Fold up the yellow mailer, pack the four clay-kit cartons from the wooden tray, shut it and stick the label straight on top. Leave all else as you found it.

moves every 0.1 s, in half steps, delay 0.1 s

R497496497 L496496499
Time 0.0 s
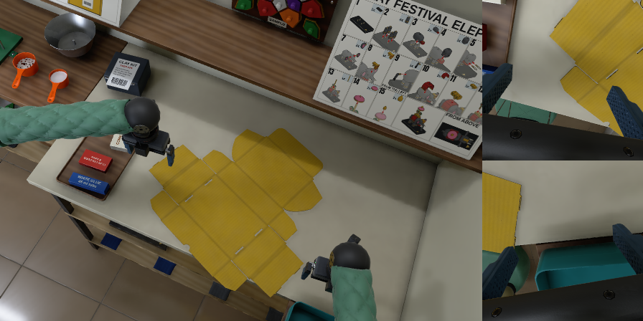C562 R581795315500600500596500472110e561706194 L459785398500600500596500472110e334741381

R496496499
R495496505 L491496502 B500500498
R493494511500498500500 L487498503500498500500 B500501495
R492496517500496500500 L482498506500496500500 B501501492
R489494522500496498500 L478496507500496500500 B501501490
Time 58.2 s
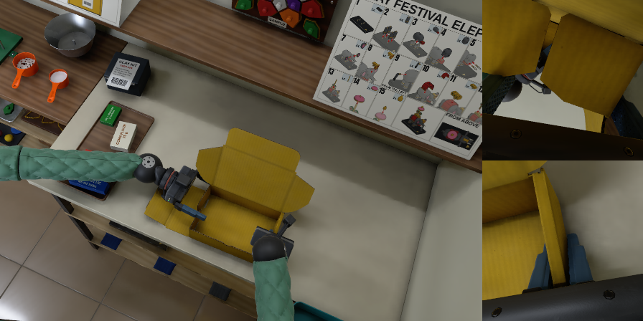C562 R551817355519584550593501463013e538745204 L505804372590513459540512591103e334770379

R496520499 L496496501488496505507e502490511
R496512499 L488486505477494511500
R496508499 L455478518486498507500
R496504499 L416480534508504500500
R496498499 L399484538528510494500
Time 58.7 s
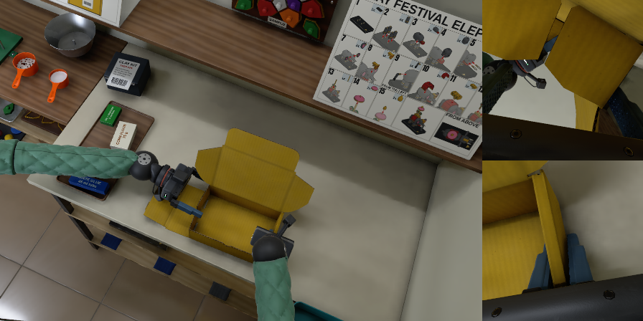C562 R551816355519584551593501463013e538744203 L497802376590515460537521591110e324765383

R496492499 L410484532539516493460
R497492497 L422488525551522492460e455460535
R499492498 L436492518562528490460
R498494500503500497500 L444494511566530489460
L445498508568530489460
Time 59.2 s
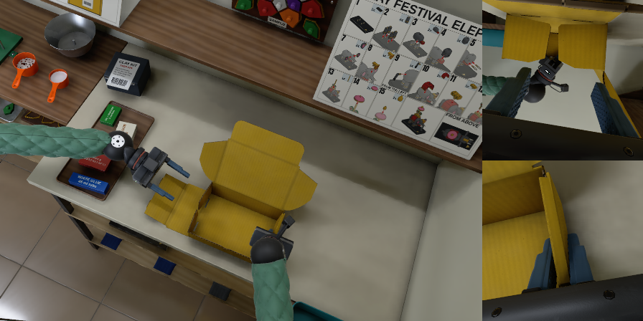C562 R551815354521582553593500463014e538744201 L478799382583529453554476580070e310755391

L449504507566530489460
R498496500502500499493 L454506506566530489460e483462527
R498498500502500500493 L456510502566530489460e486462525
R498502500500500500493 L458512503566528489475e484464523
R498510500 L456518502568528489500
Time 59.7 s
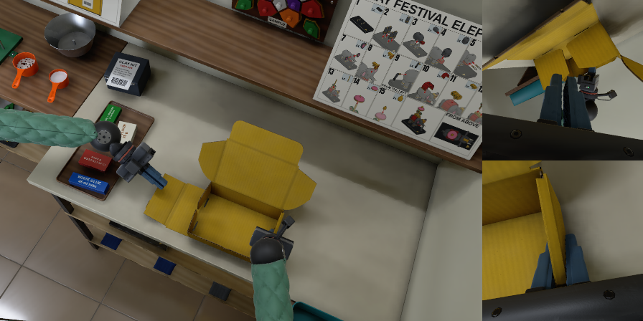C562 R551815355521582553593500463009e538744201 L467802383575549456565433536000e303744398

R496518499500500498504 L456526504566528489500
R496526499 L459538507562528490500
R497532497e493514513 L466550506556524490500
R499532498 L478564505543518492500
R499534498 L487568503532512495500
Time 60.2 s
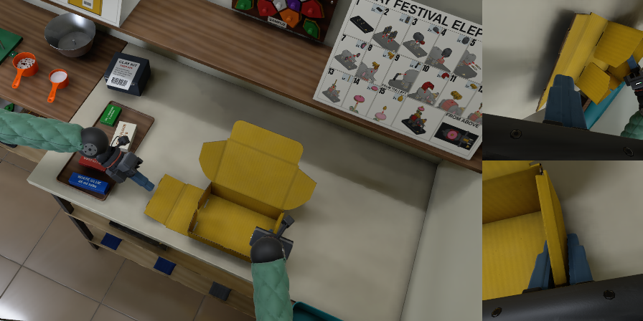C562 R551817355520583551593500463013e539744203 L457813385572563469561422484000e298741399

L498542501517506498500
R498528500 L500514498
R500518500
R500506500
R500504500
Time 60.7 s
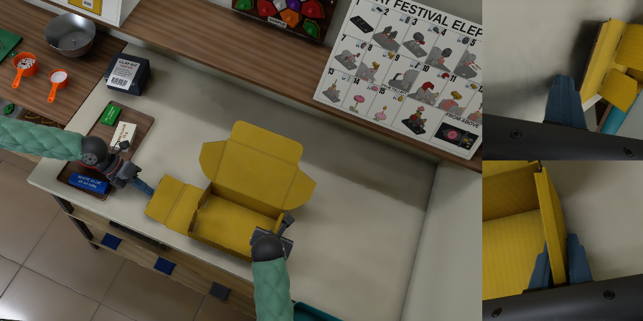C562 R551817354520584550593500463013e539744203 L457819385571564472560423476000e298743398

hold
hold
hold
R498520500
R498528500
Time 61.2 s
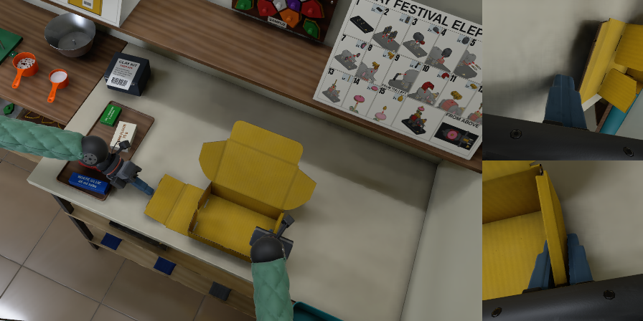C562 R551816355521583552593500463013e538744202 L457818385571564472560423476000e298743398

R500532498
R500532498503502495500
R502532499504502493500 L500500500
R502530499504500491500
R502530499505502489500
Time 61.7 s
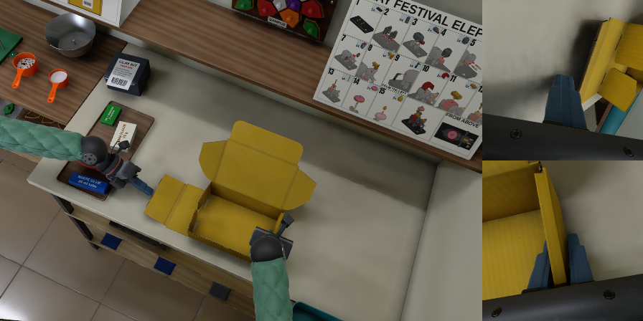C562 R551817354521584550593498464014e538745203 L457819385572564472559423476000e298743398

R504530499505502489500
R504530499505502489500
R504530499505502489500
R505530497503504488500
R507530497503504486500
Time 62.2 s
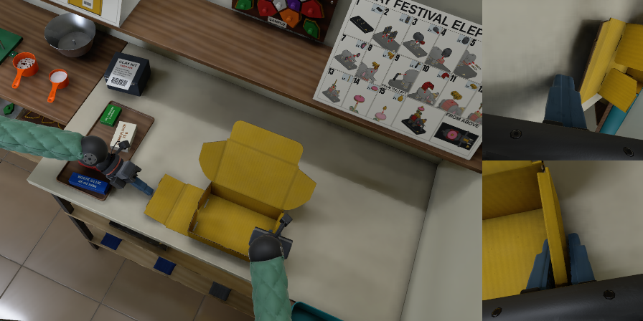C562 R551817354523584549594495465016e538745204 L457819385572564472560423476000e298743398

R507530497503504486507
R507530497503506486500
R507530497503506486500
hold
R507530497
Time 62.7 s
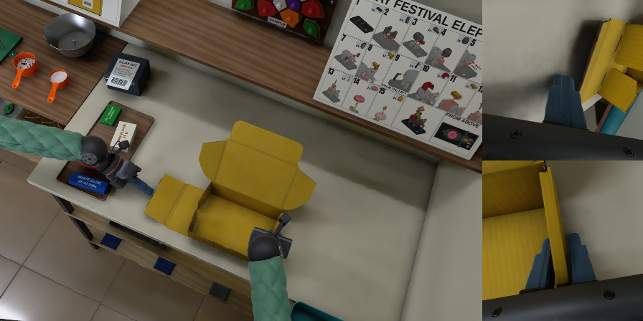C562 R551817354525584549594492466017e539745204 L457819385572564472560423476000e298743398

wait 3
R500514500510506500500
R495498503514506511500
R495488503512504509500
R498486500
R499488498
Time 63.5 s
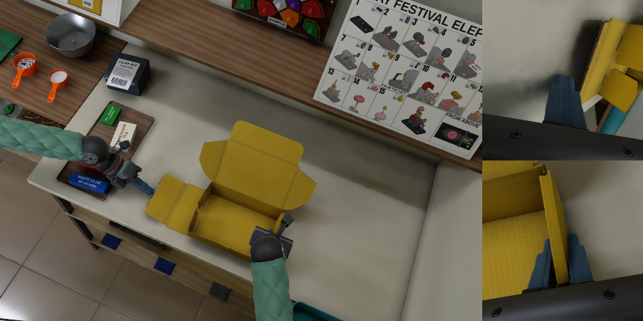C562 R551816355520583552593500464013e539744202 L457819385571564472560423476000e298743398

hold
hold
hold
hold
R498498501502500500493
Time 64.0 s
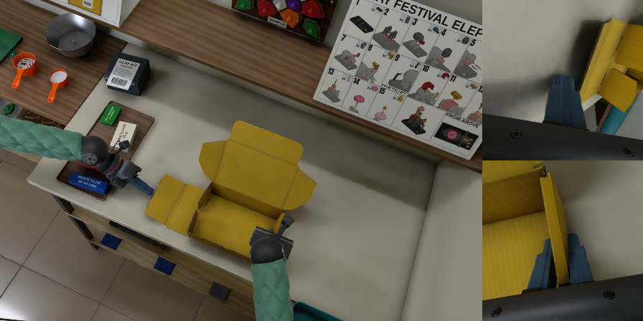C562 R551815355521582553593500464014e538744201 L457818385571564472560423476000e298743398

R498496500502500500493
R498496500500500500493
R498496500500500498495
R498498500500500498495
hold
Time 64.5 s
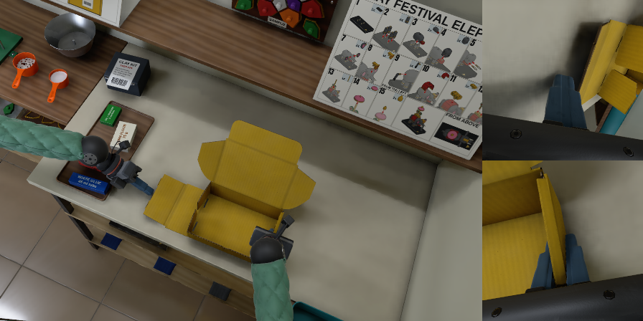C562 R551815355521582553593500464009e538744201 L457819385571564472560423476000e298743398

hold
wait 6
R498504500500500500507
R498512500
R499518498
R499526498
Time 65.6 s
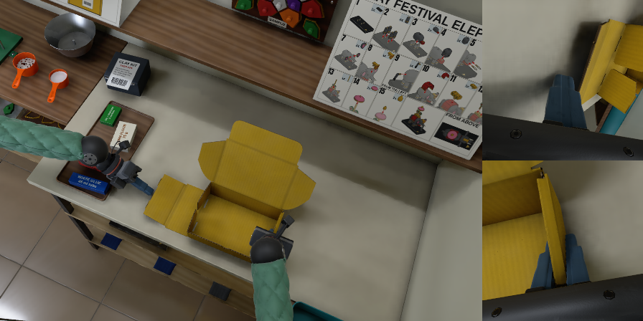C562 R551815355521582553593500464009e538744201 L457819385571564472560423476000e298743398

R499530498502500500507
R499534498
R500534500
R500532500
R500532500
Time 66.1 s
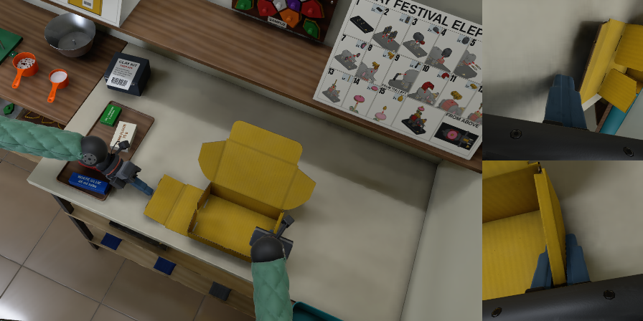C562 R551817355520584551593500464009e538745203 L457819385572564472559423476000e298743398

R500532500507500497500
hold
hold
hold
hold
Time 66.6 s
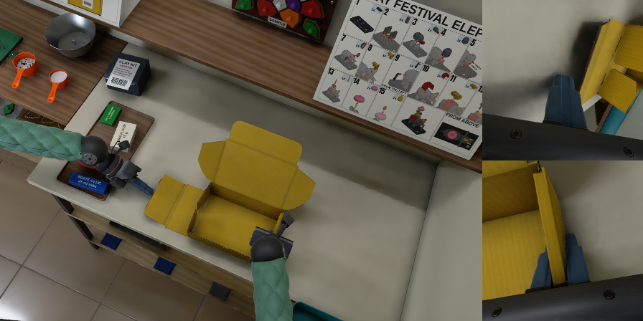C562 R551817354520584550593500464009e538745203 L457819385572564472560423476000e298743398

hold
hold
hold
hold
hold
